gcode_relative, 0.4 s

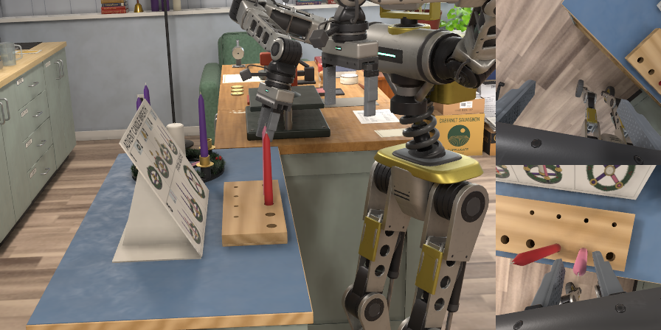R 400 -108 1045, 30 -4 -95, -13 -99 0, 38. L 458 306 1203, 0 0 -100, 0 -100 0, 110. Base. Camera 1261 1358 1507, -46 -83 -30, -87 49 -4

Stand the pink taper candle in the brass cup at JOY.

T1 G91 G1 X-0.5 Y0.0 Z-11.8
